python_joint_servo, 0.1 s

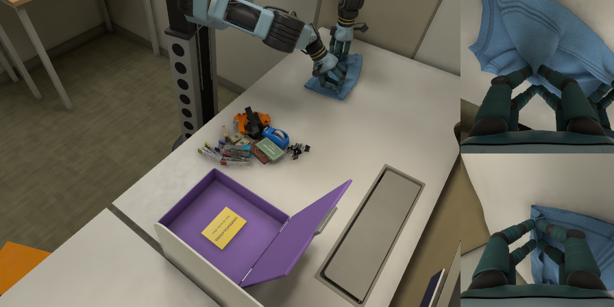R joints 84 5 -119 95 -145 71 115, 503 33 784, 67 1 -74, -74 4 -67, 0, tips 19 -10 130, 19 6 128, -19 7 129, -19 -7 129. L joints 79 51 -98 106 -102 75 -3, 450 191 803, 2 -3 -100, 50 -87 3, 0, tips 19 6 132, 19 -11 133, -19 -5 132, -19 5 132. Torso joints 652. Base. Camera 586 -1025 1563, -29 57 -77, 89 45 0
right.servo_j([1.463, 0.089, -2.073, 1.658, -2.531, 1.248, 2.005])
right.gripper.move(0.000)
right.move_thumb(0.019, -0.010, 0.130)
right.move_index(0.019, 0.006, 0.128)
right.move_middle(-0.019, 0.007, 0.129)
right.move_ring(-0.019, -0.007, 0.129)
left.servo_j([1.381, 0.885, -1.702, 1.856, -1.772, 1.306, -0.048])
left.gripper.move(0.000)
left.move_thumb(0.019, 0.006, 0.132)
left.move_index(0.019, -0.011, 0.133)
left.move_middle(-0.019, -0.005, 0.132)
left.move_ring(-0.019, 0.005, 0.132)
torso.move(0.652)
base.move(0.000, 0.000, 0.000)

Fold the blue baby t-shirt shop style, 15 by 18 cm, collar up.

right.servo_j([1.456, 0.082, -2.080, 1.672, -2.553, 1.270, 2.028])
right.move_thumb(0.019, 0.002, 0.124)
right.move_index(0.019, -0.009, 0.121)
right.move_middle(-0.019, -0.009, 0.121)
right.move_ring(-0.019, 0.009, 0.120)
left.servo_j([1.373, 0.911, -1.708, 1.885, -1.784, 1.298, -0.043])
left.move_thumb(0.018, -0.009, 0.124)
left.move_index(0.019, 0.013, 0.120)
left.move_middle(-0.019, 0.014, 0.120)
left.move_ring(-0.019, -0.013, 0.120)
